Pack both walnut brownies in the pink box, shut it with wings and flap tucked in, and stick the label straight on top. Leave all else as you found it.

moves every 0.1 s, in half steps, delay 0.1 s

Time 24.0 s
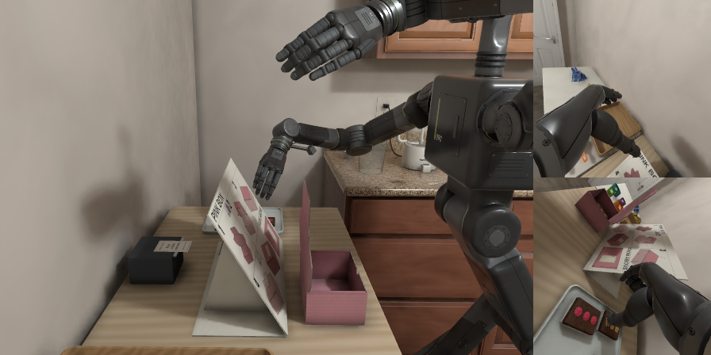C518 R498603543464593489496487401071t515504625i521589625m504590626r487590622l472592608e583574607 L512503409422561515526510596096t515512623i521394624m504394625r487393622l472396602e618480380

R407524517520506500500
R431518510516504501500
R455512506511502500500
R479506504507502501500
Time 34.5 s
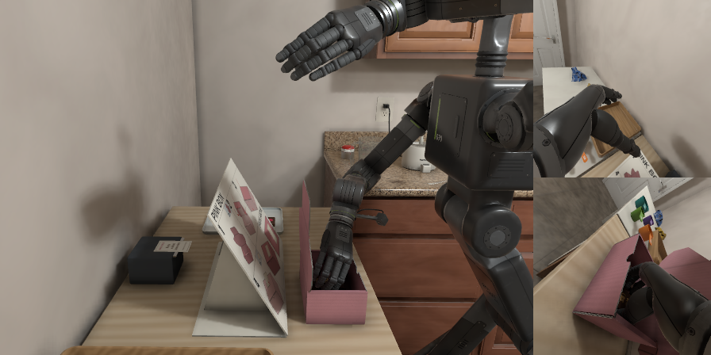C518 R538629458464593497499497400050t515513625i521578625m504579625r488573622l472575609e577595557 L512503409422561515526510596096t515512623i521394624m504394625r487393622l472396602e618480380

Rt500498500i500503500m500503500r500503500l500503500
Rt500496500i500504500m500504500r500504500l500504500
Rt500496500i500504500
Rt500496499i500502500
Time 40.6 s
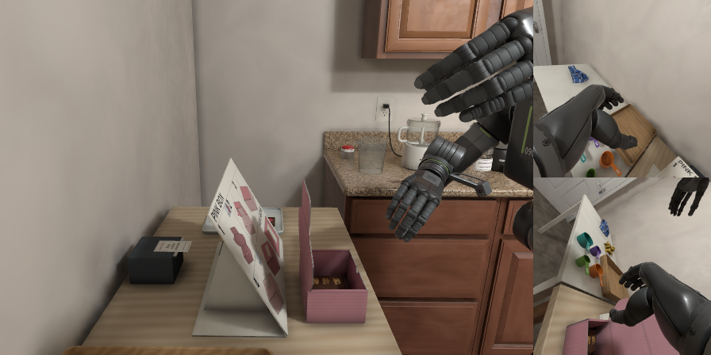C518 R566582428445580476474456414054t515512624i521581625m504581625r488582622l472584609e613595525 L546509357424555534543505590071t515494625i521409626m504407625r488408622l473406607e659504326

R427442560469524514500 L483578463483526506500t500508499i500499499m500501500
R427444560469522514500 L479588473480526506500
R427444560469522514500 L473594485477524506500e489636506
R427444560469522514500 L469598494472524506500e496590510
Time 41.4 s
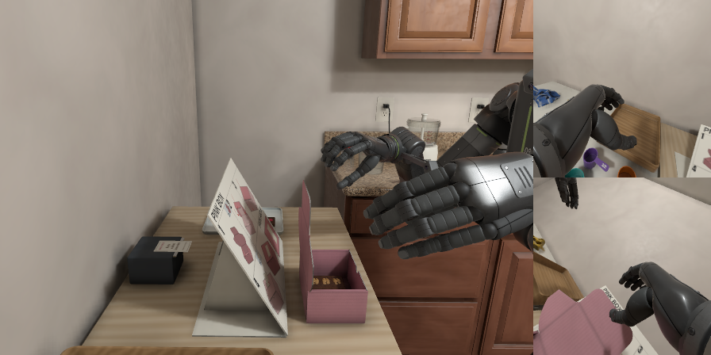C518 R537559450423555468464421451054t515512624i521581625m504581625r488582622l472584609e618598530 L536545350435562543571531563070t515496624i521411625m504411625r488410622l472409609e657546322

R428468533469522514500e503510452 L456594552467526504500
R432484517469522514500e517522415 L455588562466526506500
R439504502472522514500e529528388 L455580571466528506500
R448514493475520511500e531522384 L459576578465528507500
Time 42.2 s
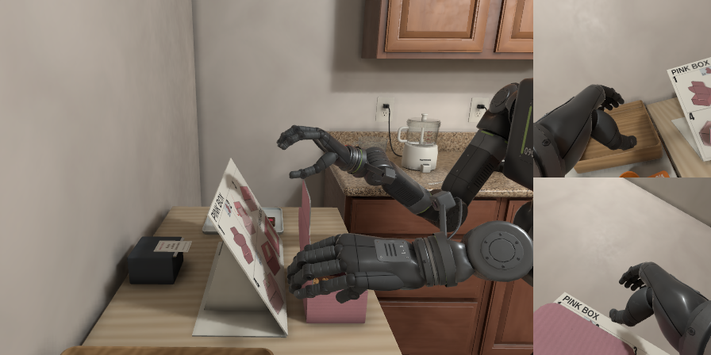C518 R513554455409532473470405490054t515512624i521581625m504581625r488582622l472584609e622602504 L519579375444576533582555513070t515496624i521411625m504411625r488410622l472409609e638566332

L471546603463530514500
L475542605465530516500
L479532600466528517500
L485524592470526516500
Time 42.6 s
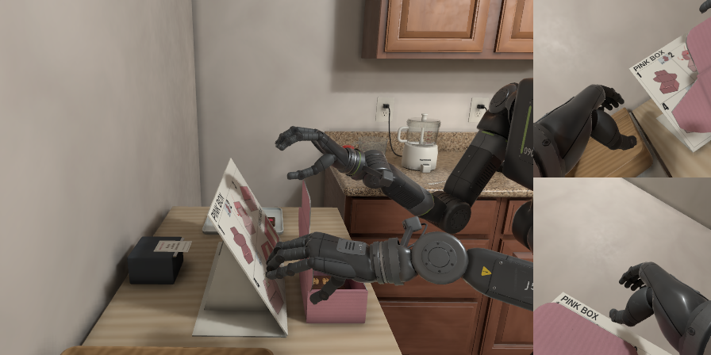C518 R512554455408531474471405491054t515512624i521581625m504581625r488582622l472584609e623602503 L513589395443578526576562481070t515496624i521411625m504411625r488410622l472409609e627571341

L490516569479520513500
L495510548486514509500
L499504524493506504500
hold
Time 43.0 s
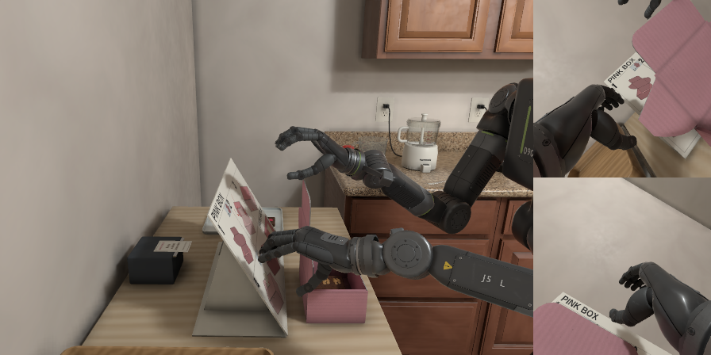C518 R512554455408531474470405491054t515512624i521581625m504581625r488582622l472584609e623602502 L510594409440577521566563460070t515496624i521411625m504411625r488410622l472409609e620573346

hold
L501498501500500500500
L501498501
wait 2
L506494503
hold
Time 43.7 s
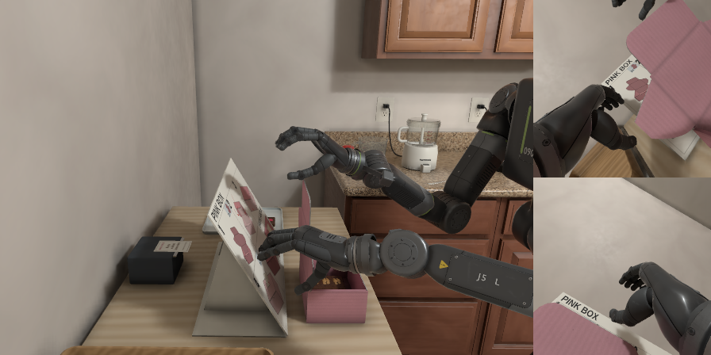C518 R512554455408531474470405491054t515512624i521581625m504581625r488582622l472584609e623602503 L509594410439576521565563459070t515496624i521411625m504411625r488410622l472409609e620573347

hold
hold
hold
Re492498517
Re483494537
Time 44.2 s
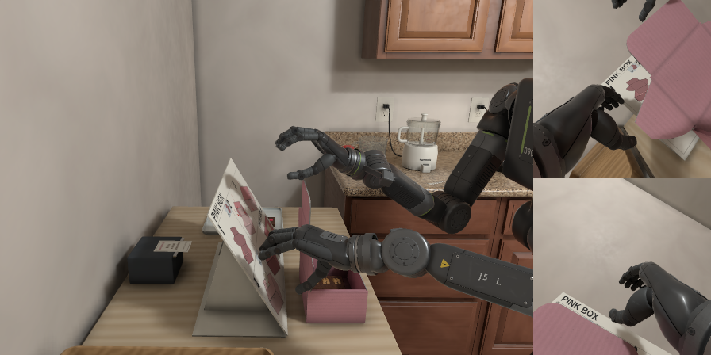C518 R512554455408531474470405491054t515512624i521581625m504581625r488582622l472584609e623602503 L510594410439576521566563459070t515496624i521411625m504411625r488410622l472409609e620573347

Re476490552
R503496503e472486557
Re469482560
Re465476564
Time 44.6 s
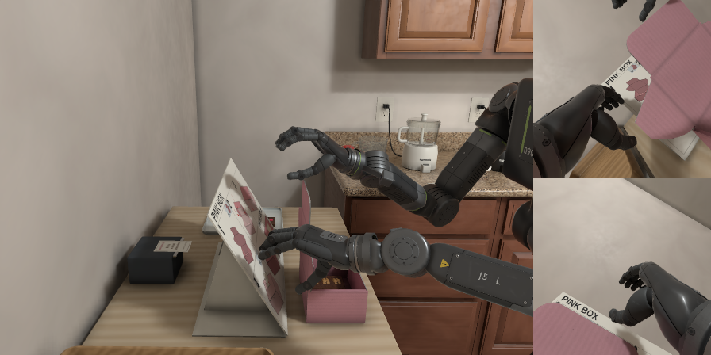C518 R513554455408531474470405491054t515512624i521581625m504581625r488582622l472584609e618599514 L510594411439577521566563459070t515496624i521411625m504411625r488410622l472409609e620573347

Re462468567
Re459460567
R503502503e466462557
R504510504e483478534
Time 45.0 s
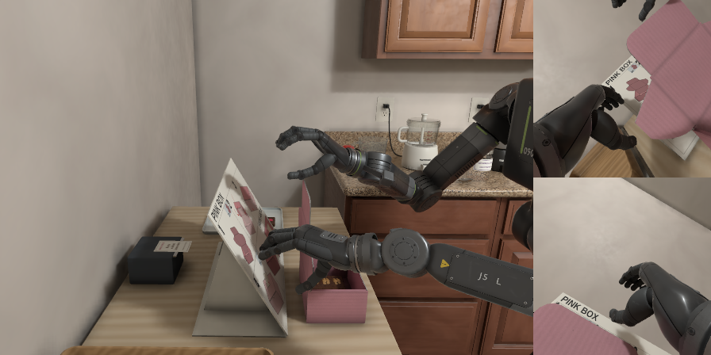C518 R513554455408531474471405491054t515512624i521581625m504581625r488582622l472584609e610593527 L510594410439576521565563459070t515496624i521411625m504411625r488410622l472409609e620573347

R510518501e501498516
R518520501e514512506
R530520501499498501500e523520506
R538514504497498503500e528522506
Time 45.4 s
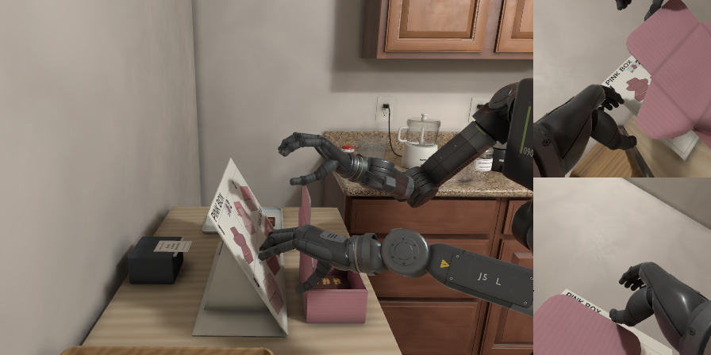C518 R515558455408531474471405491053t515513624i521581625m504581625r488582622l472584609e611593529 L510594410439577521566563459070t515496624i521411625m504411625r488410622l472409609e620573347

R544516504499500504500e538528501
R547520504499500504500t500494501e545534497 L500498503
R547526504499500504500t500492501
R548532505499500507500t500489500
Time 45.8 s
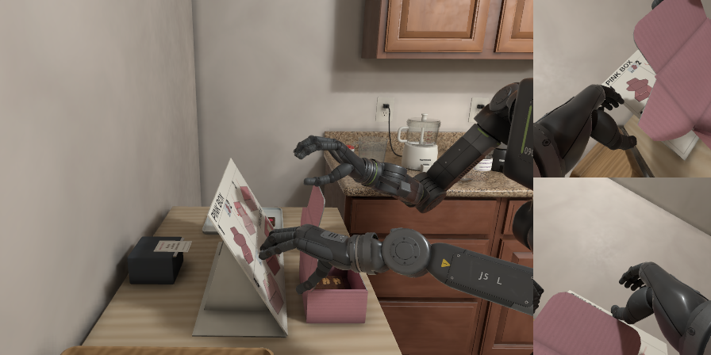C518 R523560456408528473473404492046t515520624i521581625m504581625r488582622l472584609e617598530 L510594410439576521565563459070t515496624i521411625m504411625r488410622l472409609e620573347

R544536507497500508500t501488500
R541534507496500513500t501491500
R538538507496500513500t500495500e550524501
R534546506496500516500e540516508
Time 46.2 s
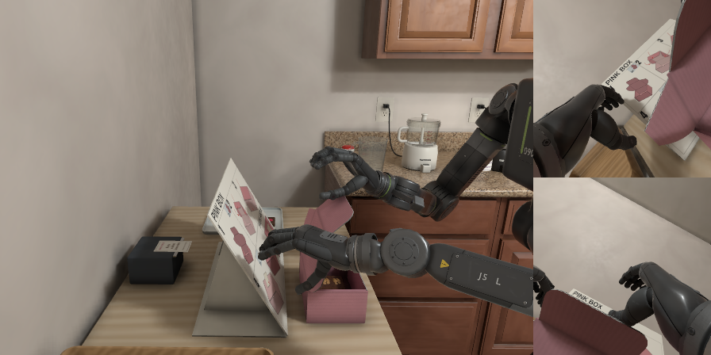C518 R532566456406522473479402494057t516509625i521581625m504581625r488582622l472584609e628604530 L510594410439576521566563459070t515496624i521411625m504411625r488410622l472409609e620573347

R528550506496500516500t499499499e526508514
R521554504496500516500t499501499e513500518
R513552504496500513500
R504552504499500510500t499501500
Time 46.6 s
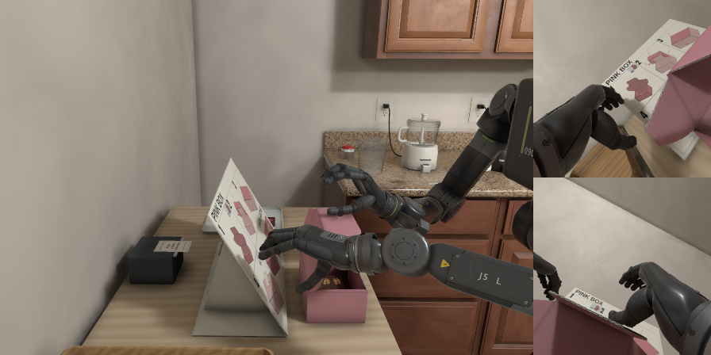C518 R537575457405512473488401497056t515510624i521581625m504581625r488582622l472584609e634606532 L510594410439576521565563459070t515496624i521411625m504411625r488410622l472409609e620573347

R497544508500500506500
R493530513500500503500
R499510521500500500500
R511486534500500497500t499493500
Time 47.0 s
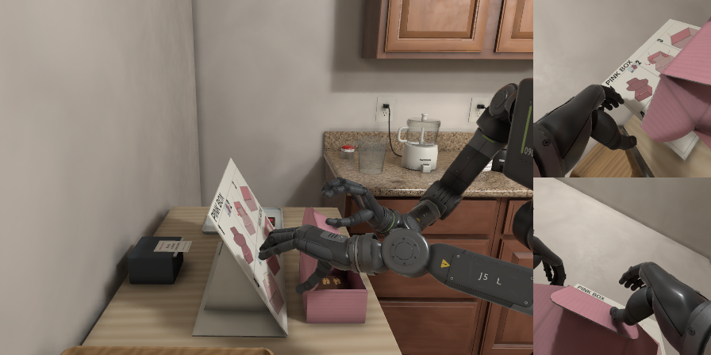C518 R537583458404508472492400498050t516516624i521581625m504581625r488582622l472584609e633605534 L510594410439576521565563459070t515496624i521411625m504411625r488410622l472409609e620573347

R517476551504498490500t499489500i500505500m500505500r500504500l501504500
R513478566511496480500t499486500i500508500m500508500r500508500l501507499
R506486576515494473500t499487500
R502490581518492470500t499490499
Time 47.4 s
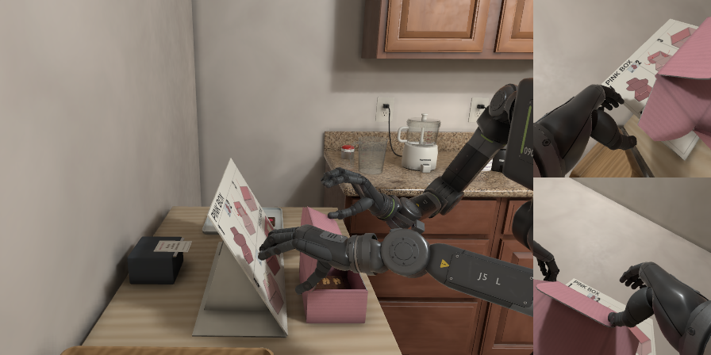C518 R539580468406519472482402492068t515504624i521587625m504587625r487588622l473590609e638604542 L510594410439576521565563459070t515496624i521411625m504411625r488410622l472409609e620573347

R496494581520492469500l500501500e503450596 L503498506
R490496578520490466500t501504500e475418616 L506496511
R475506565521490465500t501507501e451398609 L507496516
R455516548520492463500e437394581 L507496516
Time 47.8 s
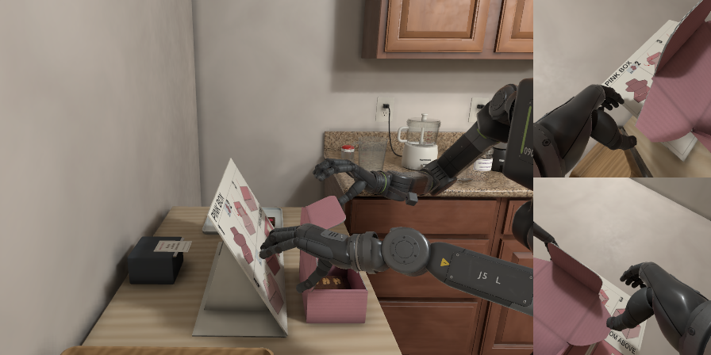C518 R537580484415543470463410478074t515500624i521589625m504589625r487590622l473592608e639595560 L511593412439576521565563459070t515496624i521411625m504411625r488410622l472409609e620574347

R438526537520492463500e425396553 L506496511
R429530529520492463500e421396534
R427530523520492466500
R429526517518494470500
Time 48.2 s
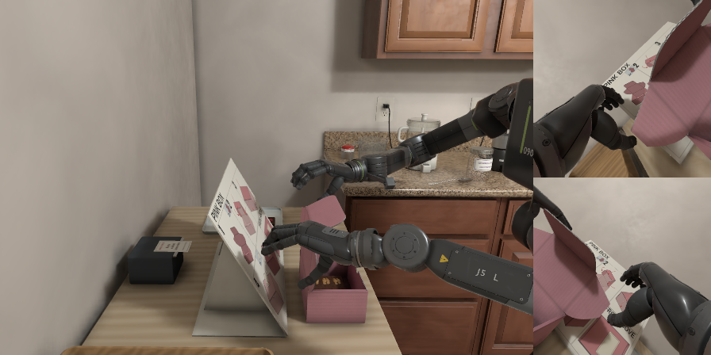C518 R525587491430566473444425464070t515504625i521589625m504589625r487590622l473591608e625575572 L511593414439577521566563459070t515496624i521411625m504411625r488410622l472409609e620575348

R438524506513496476500
R450518487
R460514478503498494500
R470510476
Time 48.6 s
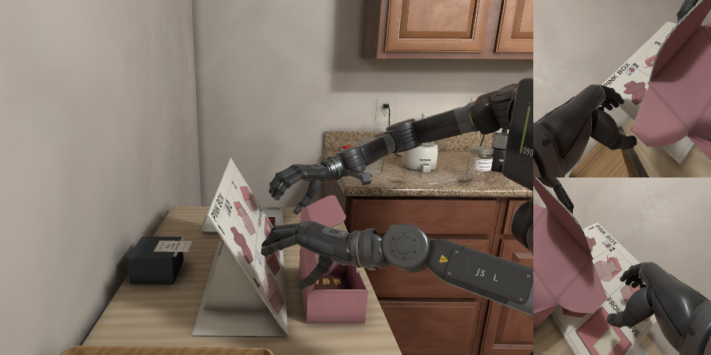C518 R513592491440576477436436457070t515504625i521589625m504589625r487590622l473591608e613563570 L511593414439577521566563459070t515496624i521411625m504411625r488410622l472409609e620575348

R483504483 L503498500
R494502492
hold
hold
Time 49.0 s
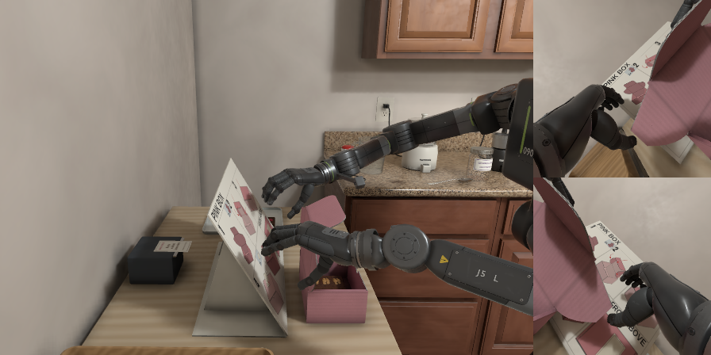C518 R510594488440577477436437456070t515504625i521589625m504589625r487590622l473591608e609563566 L511593414439577521566563459070t515496624i521411625m504411625r488410622l472409609e620575348

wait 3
R501498499
L503498500
hold
hold
R507498496 L506498506
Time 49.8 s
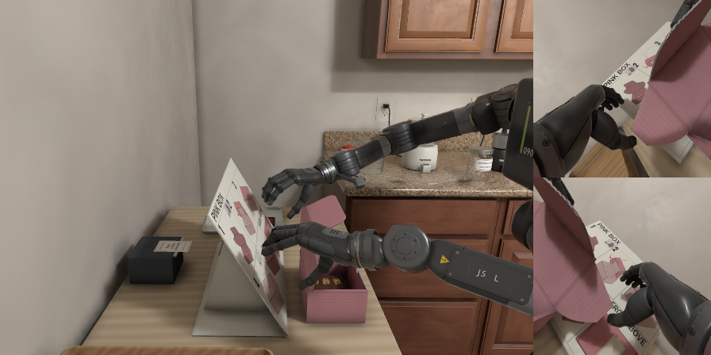C518 R510594488440577477436437456070t515504625i521589625m504589625r487590622l473591608e609563566 L511593413439577521566563459070t515496624i521411625m504411625r488410622l472409609e620575348

R513498490 L510500510
R521498484 L520500514
R530498484500502500500 L527500515
R537498486 L535500515
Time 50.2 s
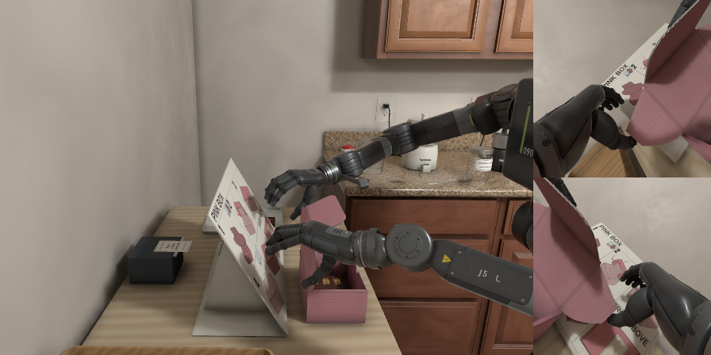C518 R513594485440577477436437457070t515504625i521589625m504589625r487590622l473591608e610565566 L514594416439576521565563459070t515496624i521411625m504411625r488410622l472409609e622578349

R542500489 L541502515
R542500483t501501500 L544500518
R542502477e510512501 L541502524
R539502472t503502500e506512497 L537502528t503499500
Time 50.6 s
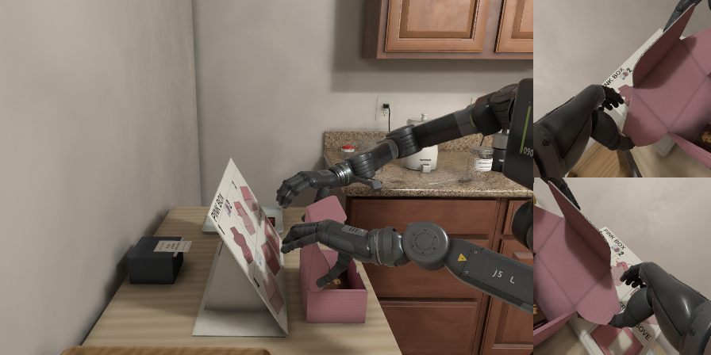C518 R521594482440577478435437457071t512503624i521589625m504589625r487590622l473591608e612567567 L522594419439576521565563459071t513497624i521411625m504411625r488410622l472409609e627582349

R535502470t504502500e501514493 L533502532t504498500
R530502465t504502500e499516487 L528502537
R524502462e494516483 L526500539
R520500460e491514480 L519498538t502499501
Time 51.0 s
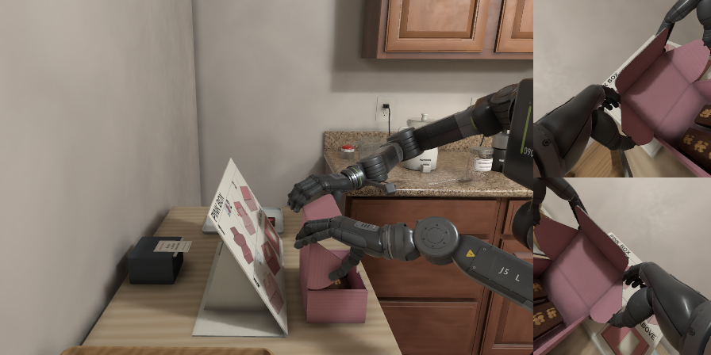C518 R527595477440577478435437457070t515504624i521589625m504589625r487590622l473591608e613569566 L527595424439577521566563459070t515496624i521411625m504411625r488410622l472409609e629585351

R518498462e490514479 L516498541
R515496467499500504500e493516479 L513498535500500503500
R515498473497500506500 L516498530501502507500
R523504483494500514500 L523504520506500514500
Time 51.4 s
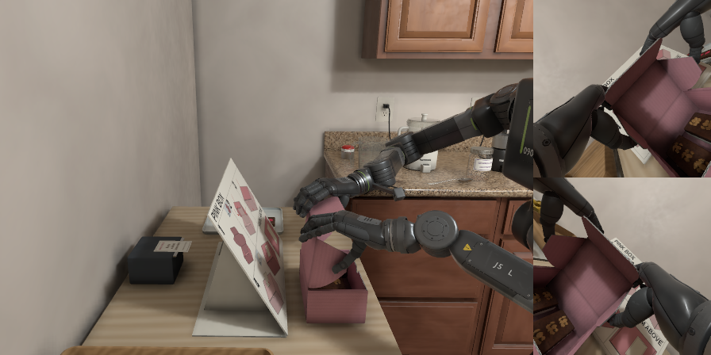C518 R530595470439576477436436457070t516504624i521589625m504589625r487590622l473591608e611573562 L530595432438575521564565459071t516496625i521411625m504411625r488410622l472409609e629591356

R528508491492500523500 L530508510509500523500t501498500
R535516498490500527500t500501501 L535516501510500527500
R534520503489500528500 L535520498509500528500
R533524504490500527500 L533526498509500525500t500499500
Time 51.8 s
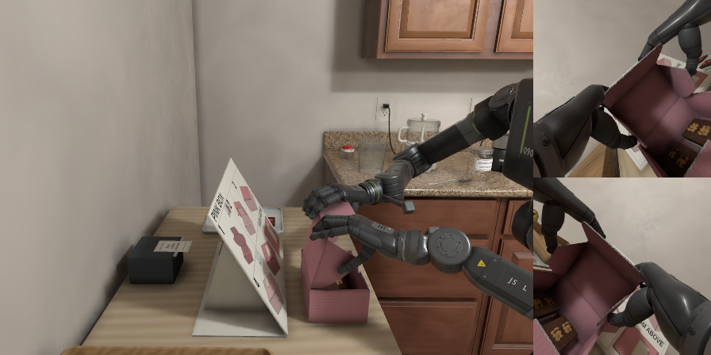C518 R535597468427563472448424462069t515505625i521589625m504589625r487590622l473591608e621585560 L536597433427563526553577463070t516495625i521410625m504411625r488410622l472409609e643600362

R528528506490500524500 L530528498509500523500
R527528507493500521500e565554480 L527528496507500521500
R525528508493500518500t500501500i500498500m500499500e559542483 L524528493506500520500
R526520514493500516500t500504500i500496500m500498500r500494500l500494501 L525520486506500517500
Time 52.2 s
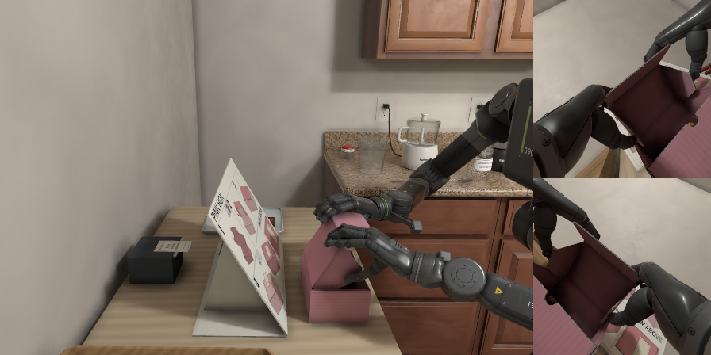C518 R540601469420551470459416466069t515505625i521589625m504589625r487590622l473591608e632594557 L540601433419551529542585467069t515495625i521410625m504411625r488410622l472409609e654606370

R524512518494500514500l500494501 L525512480504500513500
R520506520497500511500t501504500i500497500m500498500r500494500l499496500 L520504480504498510500i500501501
R514502514499500507500m500498500r500496500l499499499 L514502486503498508500t500500499
R507500510t500496499i500503500m500502500r500506500l499506498 L507500493501500504500t500501500i500501500
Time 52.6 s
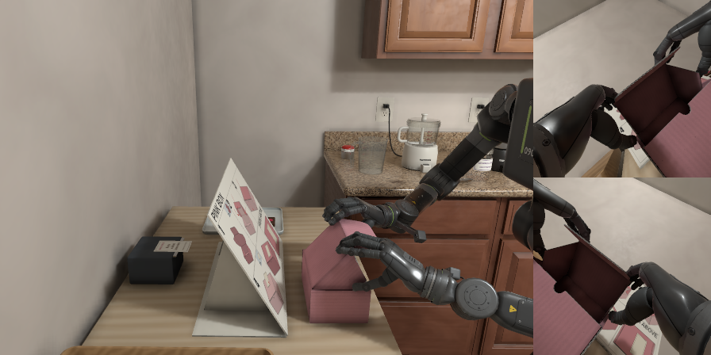C518 R544603473416543468467411468062t515509625i521586625m504586625r488583622l473581611e641598558 L545603429415543530534589470069t516495624i521411626m504411625r488410622l472409609e664610377

Ri500504500l499509498
R499498501 Li500500499
Rt500498500i500501500 L499500499
Rl500504499
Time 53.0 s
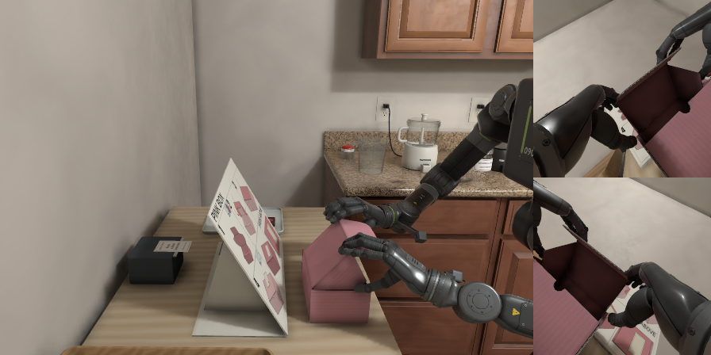C518 R544603473415543468467411469070t515505624i521590625m504589625r487590622l473589609e641598558 L545603429414542530533589470070t515496625i521411625m504411625r488410622l472409609e665610376

Ri500499500
hold
Li500500501
R499500499 L497500500
hold
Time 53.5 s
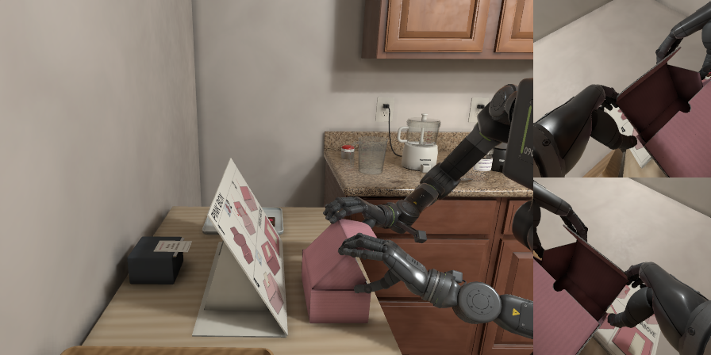C518 R544603473415543468467411469070t515504624i521589625m504589625r487590622l473591608e641598558 L545603429414542530533589470070t515496625i521410625m504411625r488410622l472409609e665610376

Li500501500
Li500502500
hold
L500494497500498497500
L497486492499496490500
L494472486497492480500
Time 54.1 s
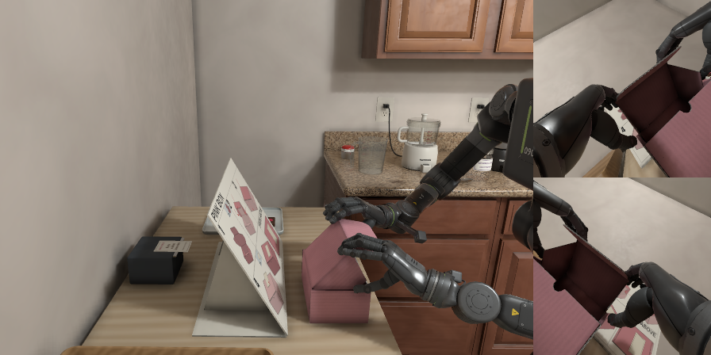C518 R544603473415543468467411469070t515504624i521589625m504589625r487590622l473591608e641598558 L545603428415543529535589470070t515496625i521411626m504411625r488410622l472409609e664609375

L491458480498488470500
L490454479497486463500i500499500
L490454482497486460500
L490458490496486462500t500496500i500503500m500505500r500505500l500505501
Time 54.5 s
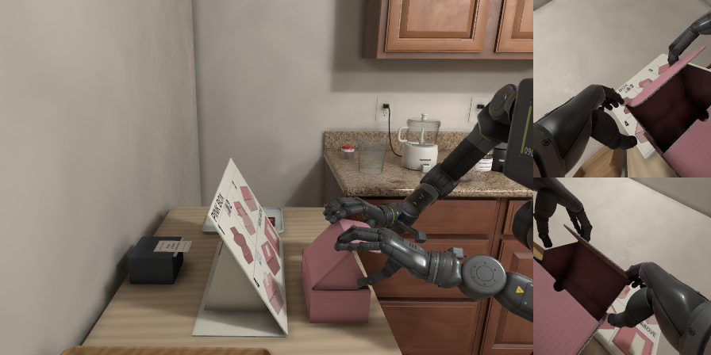C518 R544603473415543468467411469070t515504624i521589625m504589625r487590622l473591608e641598558 L543597425422558523551581472070t515496625i521411626m504411625r488410622l472409609e658605365

L492462500496484462500
L492464503494484460500t500496500i500503500m500505500r500505500l500505500e412472495
R499498501499500501500 L492464506496484459500t500496500i500504500m500504500r500504500l500503500
L493466510497486460500
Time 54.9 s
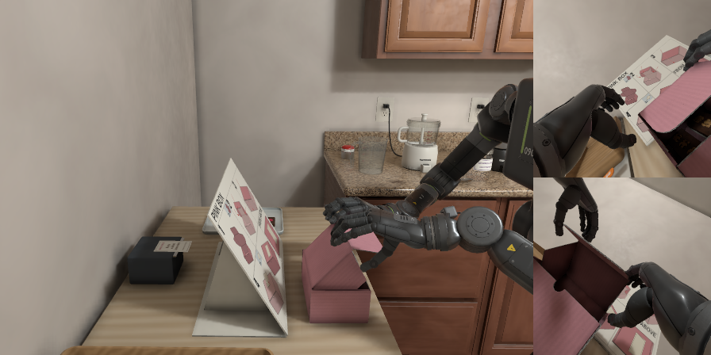C518 R544603473415543468467411469070t515504624i521589625m504589625r487590622l473591608e641598558 L542590424438577514573564476062t515492625i521414626m504415625r488415622l472414610e642598360

L497472525497486460500t499497500i500504500m500502500r500502500
L503476545496486462500t500496500i500501500m500502500
L510482566496486462500t500486498i500506499m500504499
L519490581494486466500t500498500i500501500m500501500
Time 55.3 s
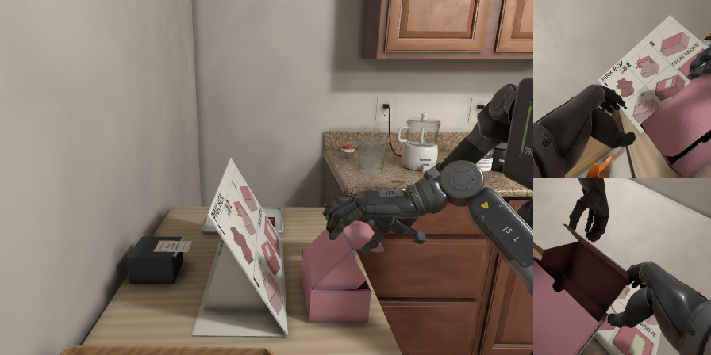C518 R544603473415542468468411469070t515504624i521589625m504589625r487590622l473591608e641598558 L542585430462592507591538484053t515487625i521418626m504419625r488418622l472416610e619594373

L527502583494490475500t500504500m500499500
L530514578497494483500
L527522564500496489500t500503500e483500548
R503496500 L517528542500498492500e490498521
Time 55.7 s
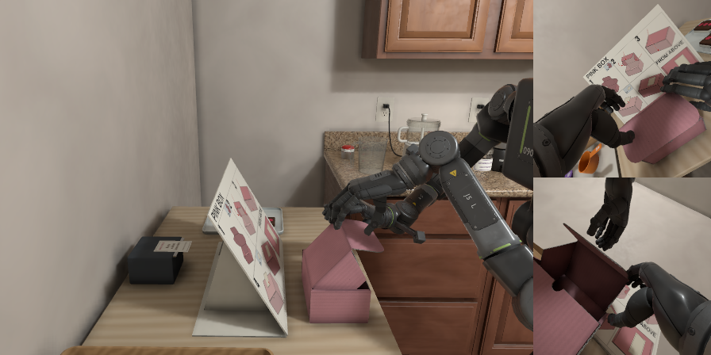C518 R544603473415542468467411469070t515504624i521590625m504589625r487590622l473591608e641598558 L547586444477597502597523489052t515487624i521419626m504419625r488418622l472416610e612594386

R503494503 L503534520499498493500e499500504
R500486514i500499501 L494536506
R496472533 L492538500
R496464552t500506500i500494500m500494500r500495500l500493501 L492536497501500501500
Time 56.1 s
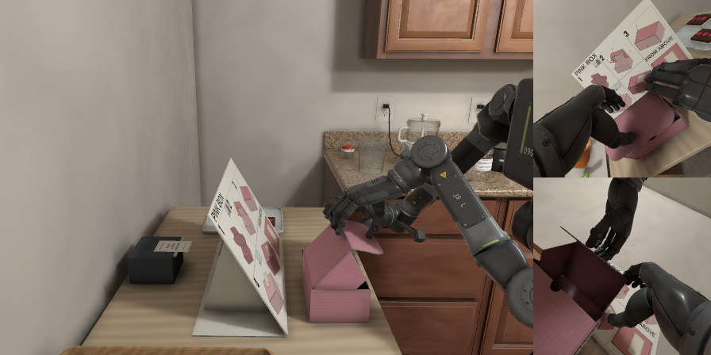C518 R544602474415542468467411469070t515504624i521589626m504589625r487590622l473591608e641597559 L549593450482598501598518490053t515487624i521419626m504419625r488418622l472416610e612594389

R497464565500498497500t500512500i500491499m500489500r500489500l500487501 L490536499501500504500
R497472574500496497500t500512500i500491499m500488500r500489500l500488500 L484534499
R497480579499494496500t500511500i500490500m500488500r500488500l500490500 L479532499500500500500
R499488578497494497500t500510500i500488500m500489500r500488500l500491500 L482532499
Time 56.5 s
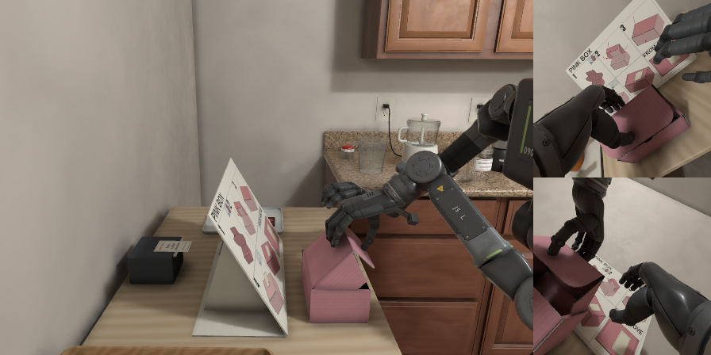C518 R543596487416543467467411469050t515514624i521580625m504579625r488580622l473579609e643590568 L546600450480598502597520490054t515488624i521419626m504419625r488418622l472416610e615596387

R499492566499494496500t500509500i500490500m500495500r500494500l500496500 L490532499501502504500
R499494547t500503500i500495500m500496500r500495500l500497500 L500532497503500511500i500500499
R500494523t500503500i500498500 L510530496503500517500
Ri500499500 L514524497t500505500i500494499m500494500r500495500l500494500
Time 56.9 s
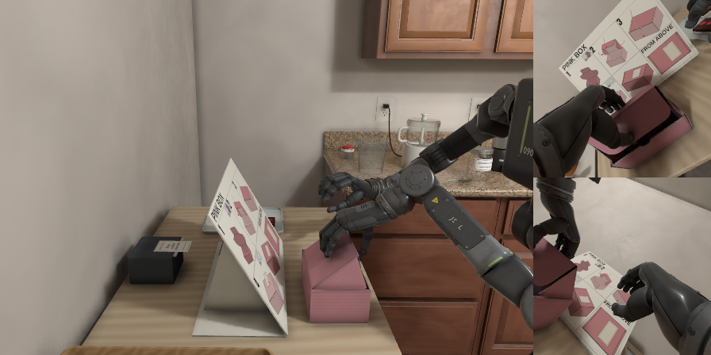C518 R543594501419545463466412468029t515524624i521568625m504569626r488569622l473571609e646580578 L544607450477597503597524490055t515489624i521419625m504419625r488418622l472416610e620599385

R501498499t501506499i500496499m500498499 L513514496500500500500t500506500i500492500m500493500r500494500
Rt500501500i500499500m500499500 L510508499499500490500t500505500i500493500m500494500
R499500499 L510504499499500487500m500496500
Rm500501500 L513508499499500487500t500503500i500496500m500495500r500497500l500497499
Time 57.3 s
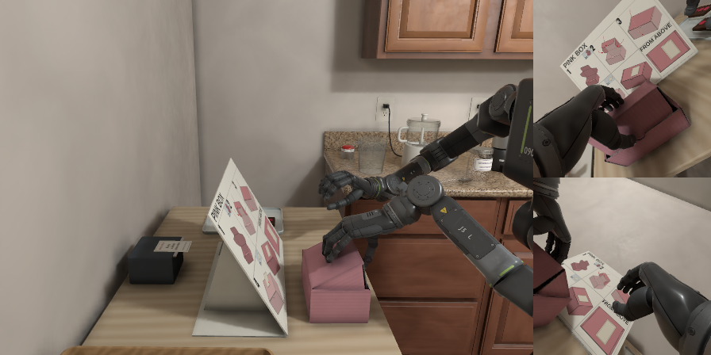C518 R543594501419545463466412468023t515528624i521566625m504567625r488568622l473570610e646580579 L546609450475597503596525490068t515494624i521411625m504412625r488413622l472410609e621600385

Ri500501500 L514516497499500490500t500502500r500497500
L514522497
L511524497i501500501
L507520499500500497500m500502501
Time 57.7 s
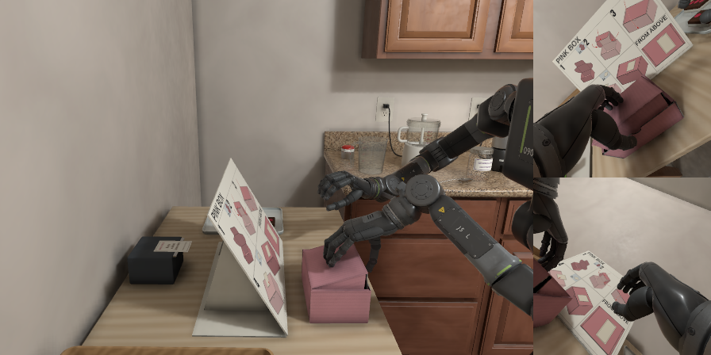C518 R543594501419545463466412468026t515526624i521567625m504568625r488568622l473570610e646580578 L548612450481598502598519490075t515497624i521407625m504406625r488410622l472408608e621600385

L504514499i500503501m500504501
L503506497
L503494497m500505500
L503478497m500505500e486492497
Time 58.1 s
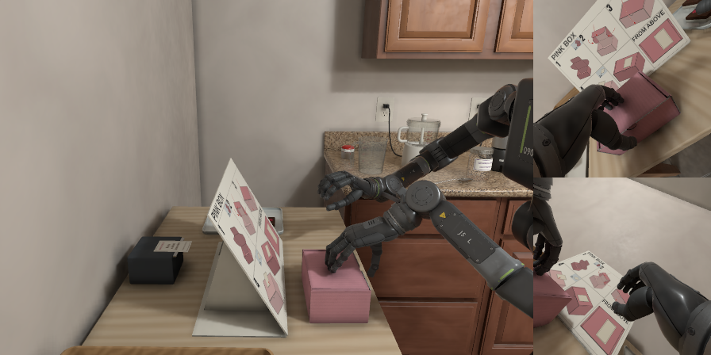C518 R543594501419545463466412468026t515526624i521567625m504568625r488568622l473570610e646580578 L549615450482598502598518490074t515497624i521409626m504406626r488409622l472408608e623601385

L500456497
L504448496499506499500m500500499
L513452496497518497500m500499500
L520466491494528497500
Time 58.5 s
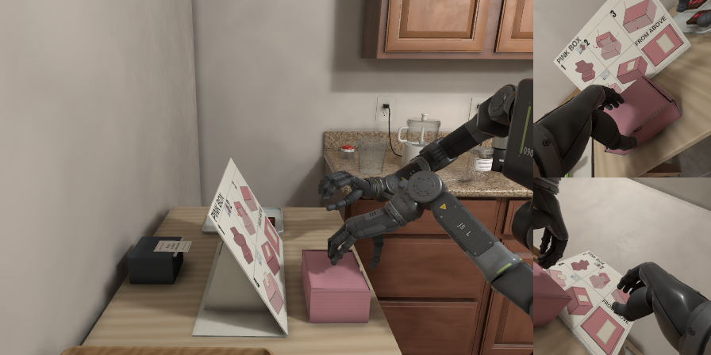C518 R543594501419545463466412468026t515526624i521567625m504568625r488568622l473570610e646580578 L550609449483599502598517489072t515497624i521409626m504411625r488409622l472408608e620599385

L527476490493534496500
L531480489493538493500
L532482490491540492500
L527484490493536493500
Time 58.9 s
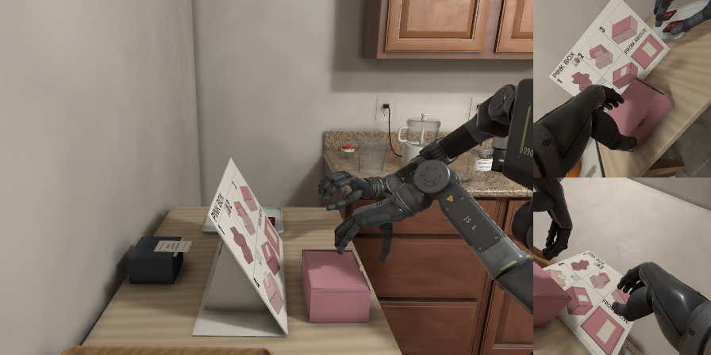C518 R543594501419545463466412468026t515526624i521567625m504568625r488568622l473570610e646580578 L555603448487599500592512464072t515497624i521409626m504410626r488409622l472408608e617595377

L521486493494528494500
L514490494497518497500
L507494496499508499500
L503498497
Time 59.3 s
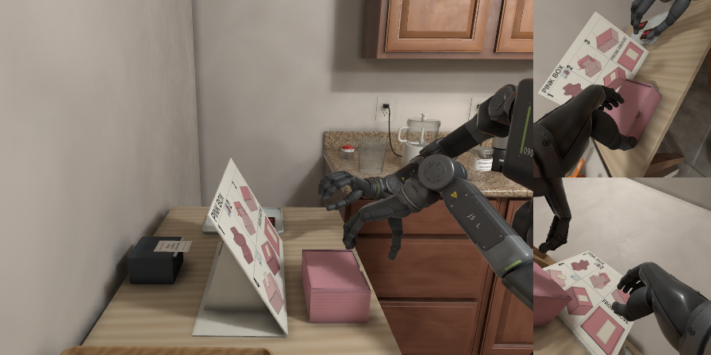C518 R543594501419545463466412468026t515526624i521567625m504568625r488568622l473570610e646580578 L559601447490599498585508449072t515497624i521409626m504410626r488409622l472408608e616593374

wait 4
R503498497
hold
hold
L503498497
hold
hold
hold
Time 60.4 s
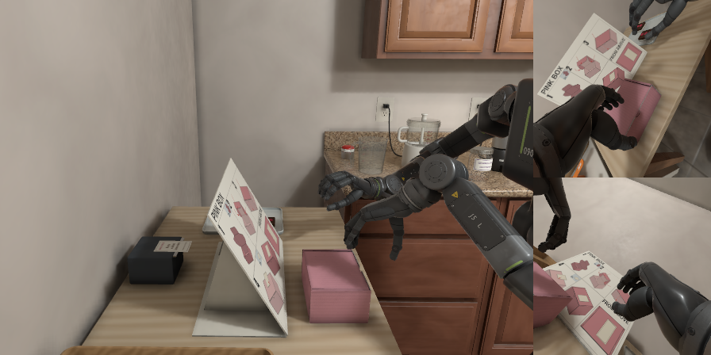C518 R543594501419545463466412468026t515526624i521567625m504568625r488568622l473570610e646580578 L559601446490599498585508448072t515497624i521409626m504410626r488409622l472408608e617593373

R499500501501500499500e494492503
R493504507506502497500e492488506
R486510514508504494500e490486507
R482516521511504491500e490486507
R477518531514504489500e489480511
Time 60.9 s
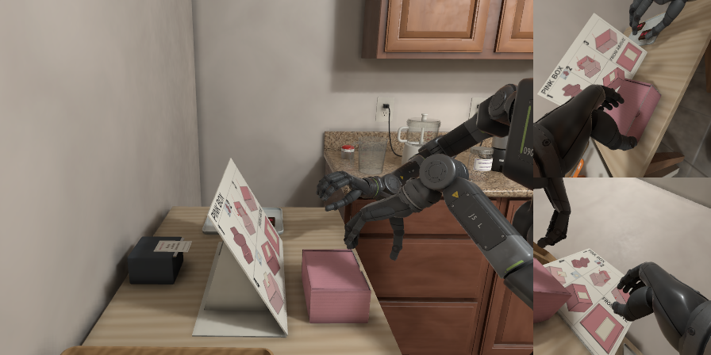C518 R541596502419547466464413466026t515526624i521567625m504568625r488568622l473570610e645578579 L559601446490599498585508448072t515497624i521409626m504410626r488409622l472408608e617593373

R473520538518504487500e487474513
R473520544521504484500e486470514
R473520550523504483500
R475516554523502483500 L501500499
